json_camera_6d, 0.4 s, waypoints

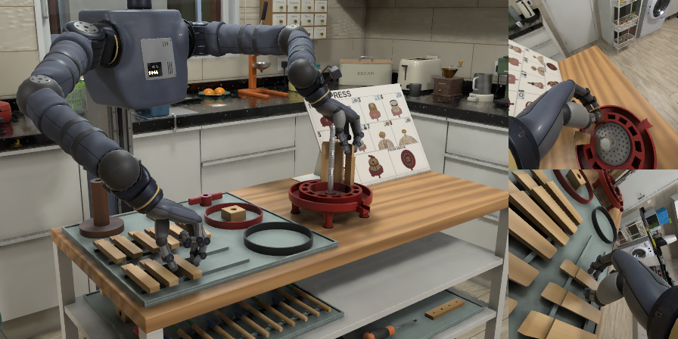R -136 177 1108, 15 99 6, 81 -16 56, 29, tips 15 24 124, 24 69 125, 7 69 125, -10 40 66, -21 39 60. L 239 -52 1442, 12 99 -9, -85 6 -52, 3, tips 15 -39 125, 22 -57 122, 5 -57 121, -10 -40 66, -21 -39 59. Base. Camera 499, 0 -96 -27
{"right": {"position": [-0.136, 0.177, 1.108], "rotation": [-0.565, 0.037, 0.824, 0.811, -0.158, 0.563], "gripper": 0.029, "thumb": [0.015, 0.024, 0.124], "index": [0.024, 0.069, 0.125], "middle": [0.007, 0.069, 0.125], "ring": [-0.010, 0.040, 0.066], "little": [-0.021, 0.039, 0.060]}, "left": {"position": [0.239, -0.052, 1.442], "rotation": [0.511, -0.138, -0.849, -0.851, 0.060, -0.522], "gripper": 0.003, "thumb": [0.015, -0.039, 0.125], "index": [0.022, -0.057, 0.122], "middle": [0.005, -0.057, 0.121], "ring": [-0.010, -0.040, 0.066], "little": [-0.021, -0.039, 0.059]}, "base": [0.000, 0.000, 0.000]}

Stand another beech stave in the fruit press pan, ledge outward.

{"right": {"position": [-0.136, 0.177, 1.108], "rotation": [-0.565, 0.037, 0.824, 0.811, -0.158, 0.563], "gripper": 0.016, "thumb": [0.015, 0.031, 0.124], "index": [0.024, 0.060, 0.125], "middle": [0.006, 0.060, 0.125], "ring": [-0.010, 0.040, 0.066], "little": [-0.022, 0.039, 0.059]}, "left": {"position": [0.239, -0.051, 1.441], "rotation": [0.520, -0.143, -0.842, -0.844, 0.065, -0.533], "gripper": 0.009, "thumb": [0.015, -0.035, 0.125], "index": [0.022, -0.061, 0.123], "middle": [0.005, -0.061, 0.122], "ring": [-0.010, -0.041, 0.066], "little": [-0.021, -0.039, 0.059]}, "base": [0.001, 0.000, 0.000]}
